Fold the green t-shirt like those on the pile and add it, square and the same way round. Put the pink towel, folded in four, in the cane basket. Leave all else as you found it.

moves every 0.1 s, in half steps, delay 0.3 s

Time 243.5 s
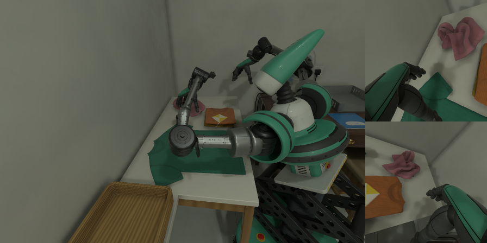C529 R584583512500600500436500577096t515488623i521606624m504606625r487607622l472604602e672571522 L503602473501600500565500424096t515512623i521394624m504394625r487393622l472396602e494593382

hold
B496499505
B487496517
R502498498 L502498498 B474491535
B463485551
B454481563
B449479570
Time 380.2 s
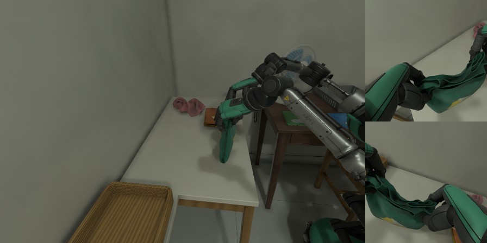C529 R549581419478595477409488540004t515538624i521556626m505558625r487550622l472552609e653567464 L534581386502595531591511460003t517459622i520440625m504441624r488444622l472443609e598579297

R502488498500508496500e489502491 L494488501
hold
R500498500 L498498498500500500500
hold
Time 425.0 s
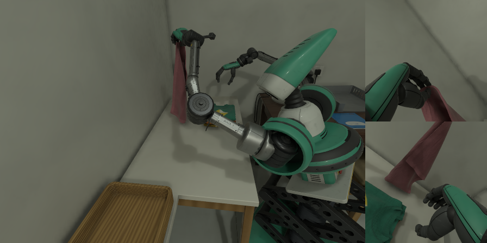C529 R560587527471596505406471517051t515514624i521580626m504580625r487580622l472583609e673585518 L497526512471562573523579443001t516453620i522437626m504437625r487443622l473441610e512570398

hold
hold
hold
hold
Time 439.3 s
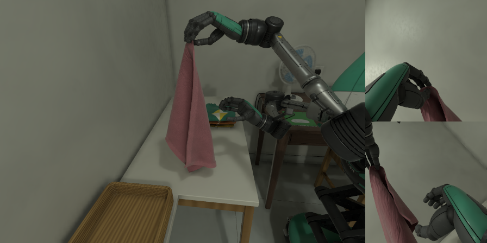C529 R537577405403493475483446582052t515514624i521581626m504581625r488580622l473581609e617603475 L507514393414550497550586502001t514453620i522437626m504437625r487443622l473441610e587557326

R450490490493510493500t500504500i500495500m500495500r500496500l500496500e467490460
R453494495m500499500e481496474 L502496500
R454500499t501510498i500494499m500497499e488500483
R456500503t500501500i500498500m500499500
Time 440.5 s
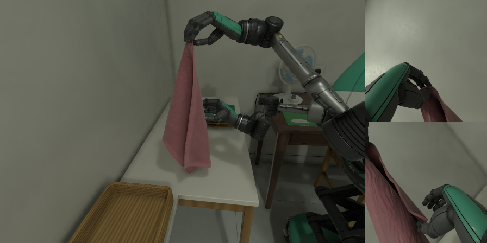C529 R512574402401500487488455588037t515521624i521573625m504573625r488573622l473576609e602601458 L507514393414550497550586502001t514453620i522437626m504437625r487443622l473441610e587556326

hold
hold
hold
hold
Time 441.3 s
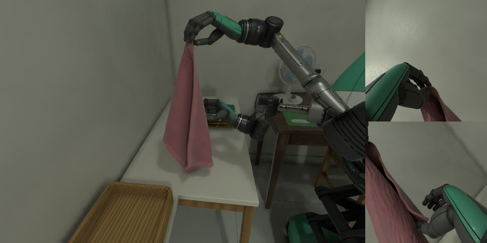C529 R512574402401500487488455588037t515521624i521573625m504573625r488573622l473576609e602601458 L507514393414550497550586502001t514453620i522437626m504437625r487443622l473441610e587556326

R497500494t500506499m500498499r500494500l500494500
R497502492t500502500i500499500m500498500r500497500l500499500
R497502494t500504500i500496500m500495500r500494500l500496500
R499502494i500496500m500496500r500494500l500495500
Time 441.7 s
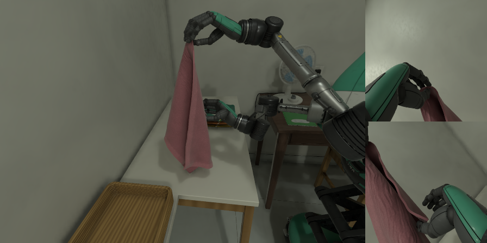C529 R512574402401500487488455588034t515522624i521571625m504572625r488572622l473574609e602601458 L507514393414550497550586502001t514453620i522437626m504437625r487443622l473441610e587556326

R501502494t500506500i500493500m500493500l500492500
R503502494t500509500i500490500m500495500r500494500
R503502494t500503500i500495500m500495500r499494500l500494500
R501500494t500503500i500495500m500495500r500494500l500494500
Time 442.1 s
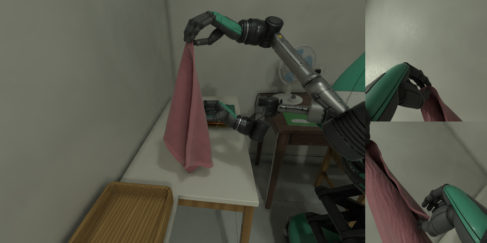C529 R511575400401500487488455588025t515527624i521567625m504567625r488564622l472568610e601602457 L507514393414550497550586502001t514453620i522437626m504437625r487443622l473441610e587556326

R501500494t500503500i500495500m500495500r500494499l500494500e498494498
Rm500495500r500494499l500494500
Rt500504500i500495500m500495500r500494500l500494500
Rt500504500i500494500m500495500l500494500
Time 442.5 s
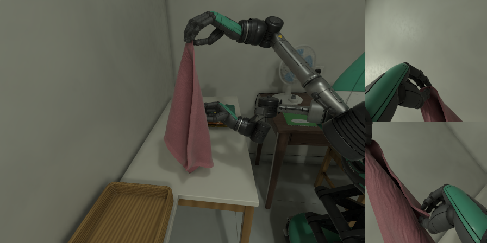C529 R511575399401500487488455588013t515532624i521560625m504561625r488558622l472561610e601602456 L507514393414550497550586502001t514453620i522437626m504437625r487443622l473441610e587556326

Rt500504500m500495500r500495500l500494500
Rt500504500i500494499m500495500r500495500l501494499
Rt500506500i500493498m500495500
Rt500507499m500494499
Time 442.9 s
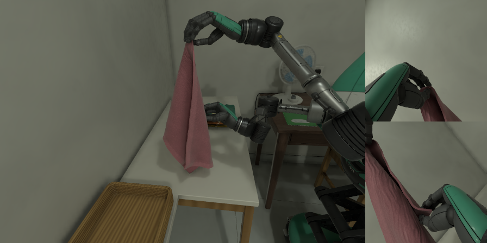C529 R512576399401500487488455588003t515536624i521554626m504555625r488551622l472554610e600601456 L507514393414550497550586502001t514453620i522437626m504437625r487443622l473441610e587556326

Ri499496499m500498500
Rt502519493i498489496m501495497
Rt503530487i497483493m501492495
Rt504536483i497480491m501490495
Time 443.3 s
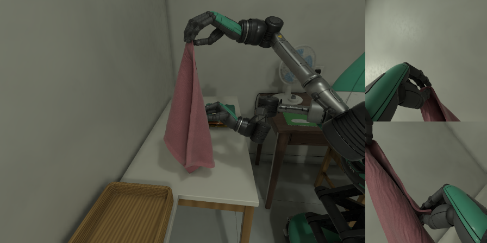C529 R512575399401500487488455588000t515536626i522552626m504550626r488547622l473549609e600601456 L507514393414550497550586502001t514453620i522437626m504437625r487443622l473441610e587556326

Rt505535483m501490495
hold
hold
hold
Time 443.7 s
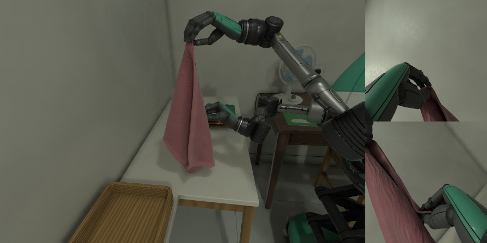C529 R512575399401500487488455588000t514539625i522550626m504550625r488547622l473549609e600601456 L507514393414550497550586502001t514453620i522437626m504437625r487443622l473441610e587556326

hold
hold
hold
hold
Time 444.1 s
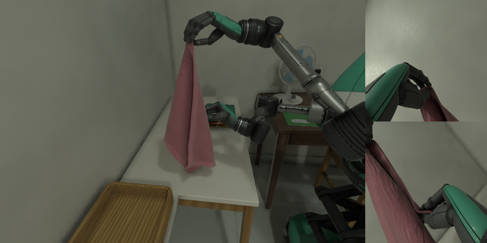C529 R512575399401500487488455588000t514539625i522550626m505550626r488547622l473549609e600601456 L507514393414550497550586502001t514453620i522437626m504437625r487443622l473441610e587556326

hold
hold
hold
hold
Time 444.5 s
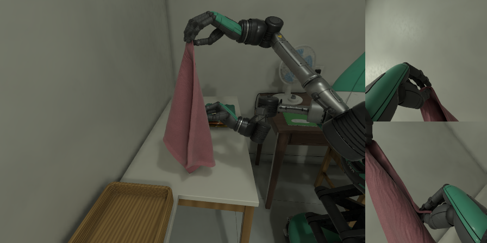C529 R512575399401500487488455588000t514539625i522550626m505550626r488547622l473549609e600601456 L507514393414550497550586502001t514453620i522437626m504437625r487443622l473441610e587556326

hold
hold
hold
hold
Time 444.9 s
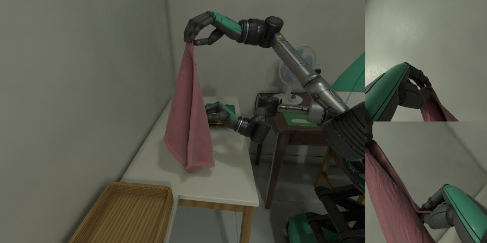C529 R512575399401500487488455588000t514539625i522550626m505550626r488547622l473549609e600601456 L507514393414550497550586502001t514453620i522437626m504437625r487443622l473441610e587556326

hold
hold
hold
hold
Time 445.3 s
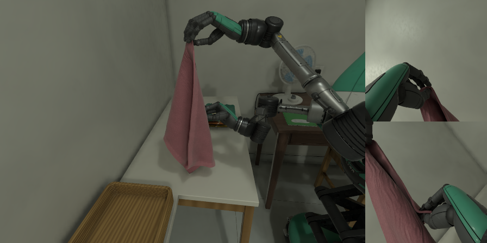C529 R512575399401500487488455588000t514539625i522550626m505550626r488547622l473549609e600601456 L507514393414550497550586502001t514453620i522437626m504437625r487443622l473441610e587556326

hold
R507496507504500498500 L505498493500502500500
R512492517509498495500 L509500487
R521484526517498490500 L513500476500502498500
R526480533521498488500 L517500472500504496500
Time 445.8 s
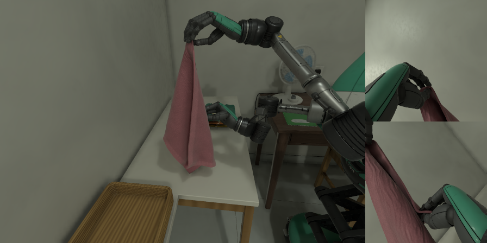C529 R512576399401500487488454588000t514539625i522550626m505550626r488547622l473549609e600601456 L507514393414550497550586502001t514453620i522437626m504437625r487443622l473441610e587556326

R528474537524498485500e538470546 L518498468499506494500
R528470537524498485500e542466547 L518500466
R530466533526496483500 L520500465500504496500
R530466531526496483500 L520500465500504496500
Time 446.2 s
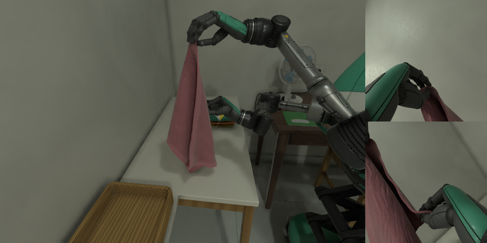C529 R516573405401509486483445582000t514539625i522550626m505550626r488547622l473549609e605599463 L510514388414552499552586500001t514453620i522437626m504437625r487443622l473441610e586556320

R528460531526498485500 L518498466499506494500
R528456529524498485500 L518500466499506494500
R527450527524496483500 L518500466500506496500
R527448523526496483500e539464520 L520500465500504496500e503500459
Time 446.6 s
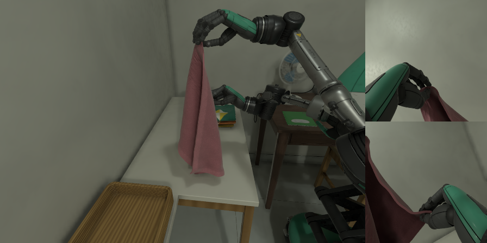C529 R521567412403523487475434571000t514539625i522550626m505550626r488547622l473549609e613593472 L513514382416554502554584498001t514453620i522437626m504437625r487443622l473441610e584557312

R526446519526498485500e532460512 L520500465500504496500
R526442513526498485500e525462507 L520498465500504496500
R523440509524496485500e519466504 L518502466499506494500
R523436507524496485500e520462500 L518500466499506494500
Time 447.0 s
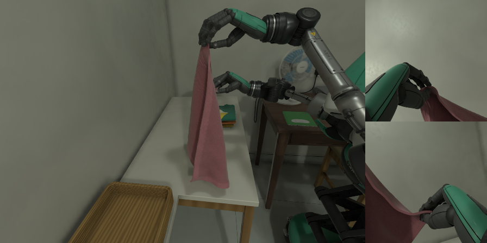C529 R527558417407536490466426558000t514539625i522550626m505550626r488547622l473548609e621587477 L517515375418557505557582496001t514453620i522437626m504437625r487443622l473441610e584558304

R523434503526498485500 L520500465500504496500
R522432501526498483500 L518502466499504494500
R522428497526498483500 L518498466500504496500
R521428493526496485500 L520500465500506496500
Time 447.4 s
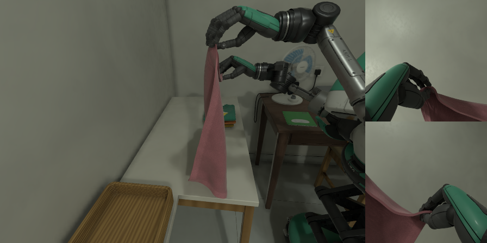C529 R532546419411546495456421543000t514539625i522550626m505550626r488547622l473548609e626579478 L521515368420559508559580493001t514453620i522437626m504437625r487443622l473441610e585558296

R520428486526496485500 L520500465500506496500
R518428482524498485500e498446466 L518500466499504494500
R516432478523498487500 L516500468499504494500
R514438478521498488500 L517500472500504496500
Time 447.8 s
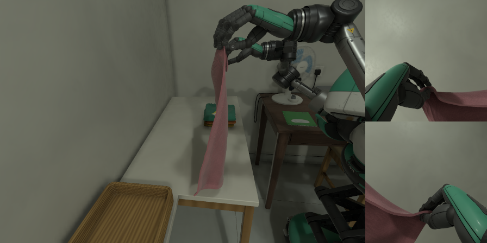C529 R536532419418556503446420528000t514539625i522550626m505550626r488547622l473548609e626571475 L525515362422561511561579491001t514453620i522437626m504437625r487443622l473441610e585560290

R512452482517498490500 L512500481
R509464487511500495500 L508500485498502498500
R505480493506500497500
hold
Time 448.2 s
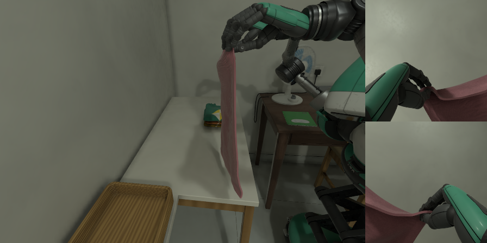C529 R539520415424563511438423515000t514539625i522550625m505550626r488547622l473548609e625560467 L528516356424564513563577489001t514453620i522437626m504437625r487443622l473441610e586562284

hold
hold
hold
hold
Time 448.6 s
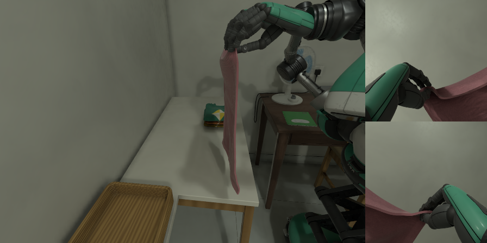C529 R540516414425565514437424512000t514539625i522550625m505550626r488547622l473548609e624557463 L529516354425564513563576488001t514453620i522437626m504437625r487443622l473441610e587562283

hold
hold
hold
hold
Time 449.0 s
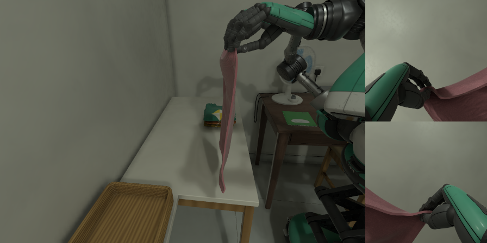C529 R540516414425564514437423512000t514539625i522550625m505550626r488547622l473548609e624557463 L529516354425564513563576488001t514453620i522437626m504437625r487443622l473441610e587562283

hold
hold
hold
hold
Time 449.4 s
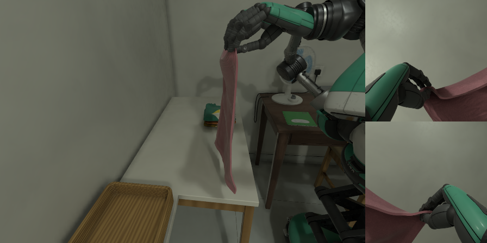C529 R540516414425564514437423512000t514539625i522550625m505550626r488547622l473548609e624557463 L529516354425564513563576488001t514453620i522437626m504437625r487443622l473441610e587562283

hold
hold
hold
hold
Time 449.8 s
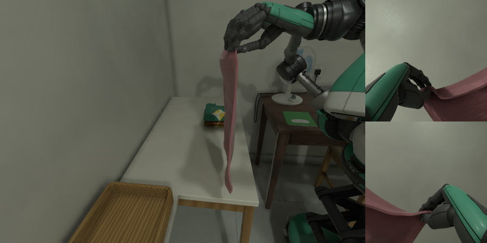C529 R540516414425564514437423512000t514539625i522550625m505550626r488547622l473548609e624557463 L529516354425564513563576488001t514453620i522437626m504437625r487443622l473441610e587562283

hold
hold
hold
hold
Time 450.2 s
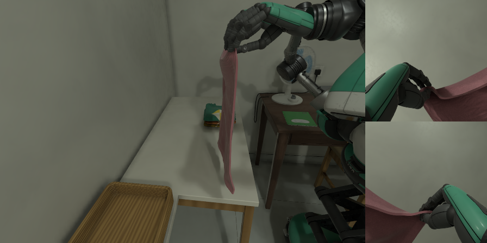C529 R540516414425564514437423512000t514539625i522550625m505550626r488547622l473548609e624557463 L529516354425564513563576488001t514453620i522437626m504437625r487443622l473441610e587562283

hold
hold
hold
hold
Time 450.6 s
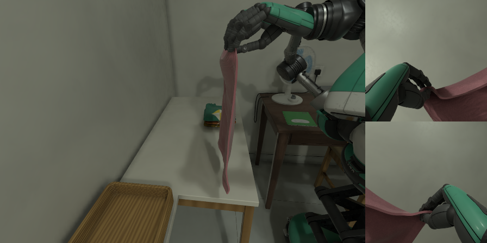C529 R540516414425564514437423512000t514539625i522550625m505550626r488547622l473548609e624557463 L529516354425564513563576488001t514453620i522437626m504437625r487443622l473441610e587562283

hold
hold
hold
hold
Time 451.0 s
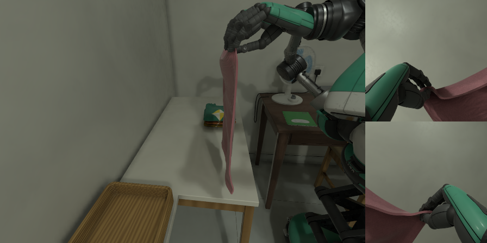C529 R540516414425564514437423512000t514539625i522550625m505550626r488547622l473548609e624557463 L529516354425564513563576488001t514453620i522437626m504437625r487443622l473441610e587562283

hold
hold
hold
hold
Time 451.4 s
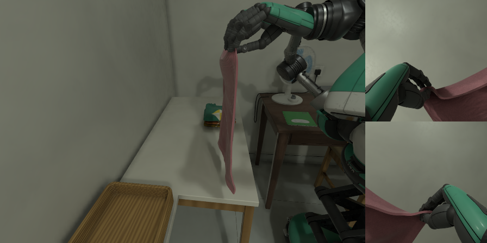C529 R540516414425564514437423512000t514539625i522550625m505550626r488547622l473548609e624557463 L529516354425564513563576488001t514453620i522437626m504437625r487443622l473441610e587562283

hold
hold
hold
hold
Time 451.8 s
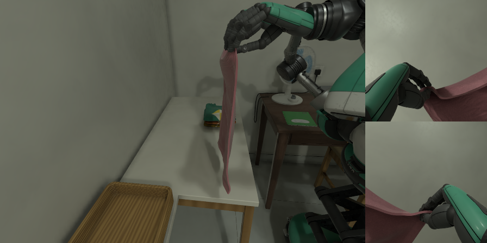C529 R540516414425564514437423512000t514539625i522550625m505550626r488547622l473548609e624557463 L529516354425564513563576488001t514453620i522437626m504437625r487443622l473441610e587562283

hold
hold
hold
hold
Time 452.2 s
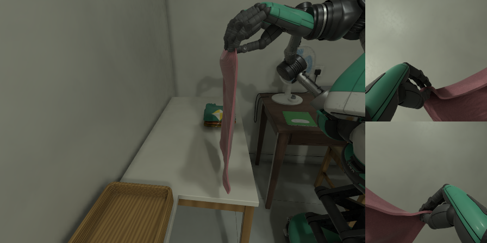C529 R540516414425564514437423512000t514539625i522550625m505550626r488547622l473548609e624557463 L529516354425564513563576488001t514453620i522437626m504437625r487443622l473441610e587562283

hold
hold
hold
hold
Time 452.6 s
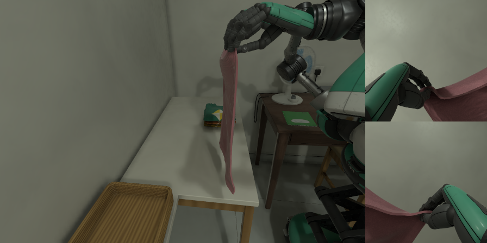C529 R540516414425564514437423512000t514539625i522550625m505550626r488547622l473548609e624557463 L529516354425564513563576488001t514453620i522437626m504437625r487443622l473441610e587562283

hold
hold
hold
hold
hold
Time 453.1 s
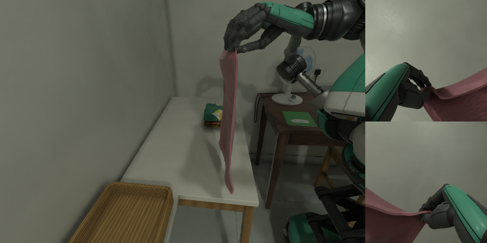C529 R540516414425564514437423512000t514539625i522550625m505550626r488547622l473548609e624557463 L529516354425564513563576488001t514453620i522437626m504437625r487443622l473441610e587562283

hold
hold
R508498499500498500500 L510500497502502498500
R518498498498496498500 L519500492506506497500
R532498496494494499500 L531498486507508495500
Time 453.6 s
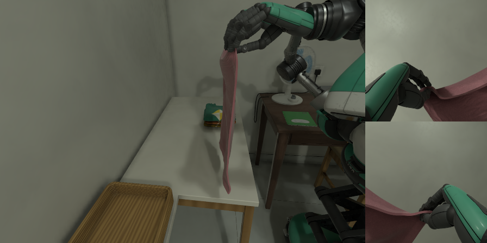C529 R540516414425564514437423512000t514539625i522550625m505550626r488547622l473548609e624557463 L529516354425564513563576488001t514453620i522437626m504437625r487443622l473441610e587562283

R540498493494494497500 L538496483509510495500
R545498493492492497500 L542498483509512493500e511506473
R545498493491492495500 L542498483509512493500e513504472
R545498493491492495500 L542498483509512493500
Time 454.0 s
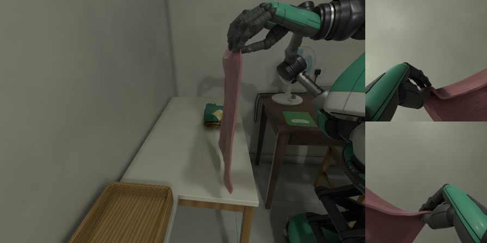C529 R543516413425565511436424512000t514539625i522550625m505550626r488547622l473548609e625557465 L532516353426565518564576488001t514453620i522437626m504437625r487443622l473441610e587563281

R546498495493492495500 L543498485509512491500
R543498493494492497500e501508508 L541500485509512491500
R542498495494492497500e492510503 L541498487507510493500
R541500493491494495500e495510505 L541500485507510493500
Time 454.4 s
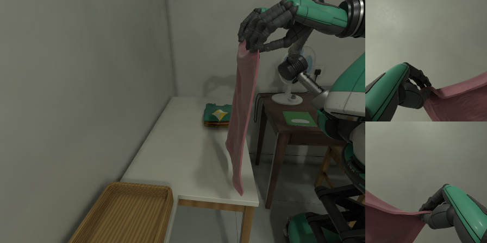C529 R552516412426567503433427513000t514539625i522550625m505550626r488547622l473548609e628558467 L541516350431567528567574488001t514453620i522437626m504437625r487443622l473441610e589564276

R542502495491494493500 L541502487509510491500
R544504495491494493500 L543504487509510491500
R546508495493492495500 L545508487509510491500
R546514495493492495500 L545514487509510491500
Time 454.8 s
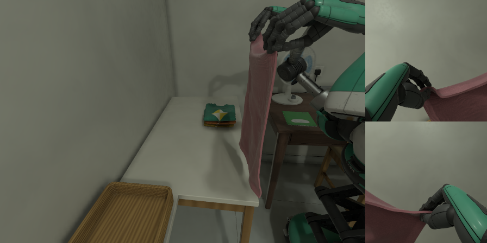C529 R561516410428569495431429513000t514539625i522550626m505550626r488547622l473548609e628560469 L549516348437568537569571487001t515453621i522437626m504437625r487443622l473441610e591566272

R544516495493494493500 L541518487507510491500
R540518495493494493500 L535520490507508491500
R532520498493496495500 L529520491505506491500
R522524499 L522524495504504496500
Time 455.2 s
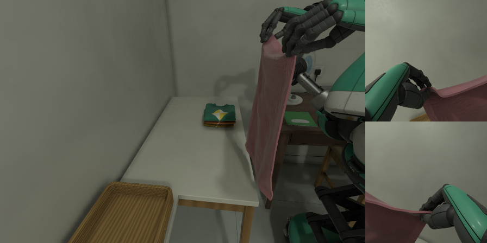C529 R570518409431571488428432513000t514539625i522550625m505550626r488547622l473548609e630561471 L558518346444569546573567487001t515453621i522437626m504437625r487443622l473441610e592568268

R512526499498498498500 L512524499502502498500
R504530500 L504530500
R498536500e512518517 L498536498e509522477
R496542500 L496544500
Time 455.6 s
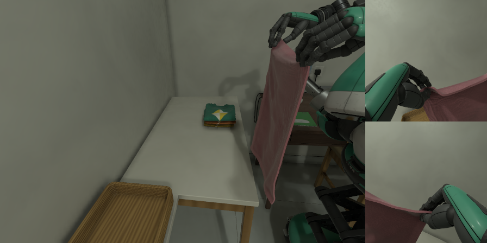C529 R576522408434573483425435514000t514539625i522550625m505550626r488547622l473548609e632563474 L565522344450569551575565486001t515453621i522437626m504437625r487443622l473441610e593571265

R494546501 L494548501
R492548503 L494546501
R490546503 L492546501
R490540503 L488542501
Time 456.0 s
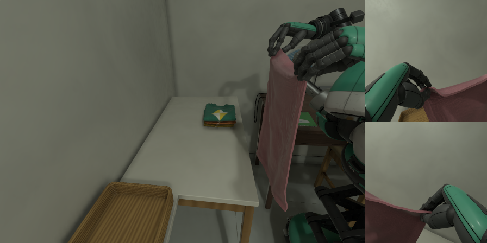C529 R576530408434573482425435514000t514539625i522550625m505550626r488547622l473548609e634567477 L565530344450569552575564486001t515453621i522437626m504437625r487443622l473441610e595576260

R486536502 L484536504
R474532505 L474532505
R464530506 L464528506
R453528510 L455528509
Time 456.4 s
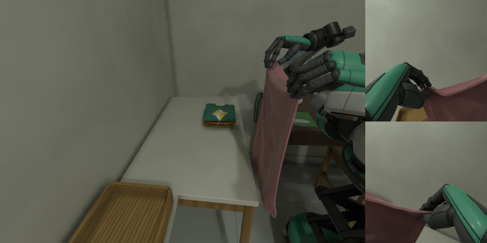C529 R574539408434573482425435514000t514539625i522550625m505550626r488547622l473548609e635573481 L563539345450569552575564487001t515453621i522437626m504437625r487443622l473441610e597582256

R447526510 L447524510
R439524513e494516503 L441524511e494514501
R437524511 L437524513e494514501
R435524512 L435524512500500500500
